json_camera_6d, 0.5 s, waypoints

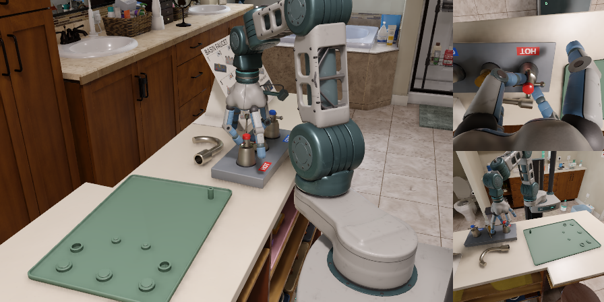R 53 -33 1196, 1 91 43, -94 15 -30, 19, tips 0 -19 156, 99 0 155, 0 19 156, -98 0 155. Base. Camera 589, -1 -90 -43
{"arm": {"position": [0.053, -0.033, 1.196], "rotation": [0.340, 0.397, -0.852, -0.940, 0.151, -0.305], "gripper": 0.019, "thumb": [0.000, -0.019, 0.156], "index": [0.099, 0.000, 0.155], "middle": [0.000, 0.019, 0.156], "ring": [-0.098, 0.000, 0.155]}, "base": [0.000, 0.000, 0.000]}

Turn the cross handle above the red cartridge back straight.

{"arm": {"position": [0.054, -0.033, 1.196], "rotation": [0.343, 0.397, -0.851, -0.939, 0.152, -0.307], "gripper": 0.023, "thumb": [0.000, -0.022, 0.157], "index": [0.098, 0.000, 0.155], "middle": [0.000, 0.022, 0.156], "ring": [-0.098, 0.000, 0.155]}, "base": [0.000, 0.000, 0.000]}
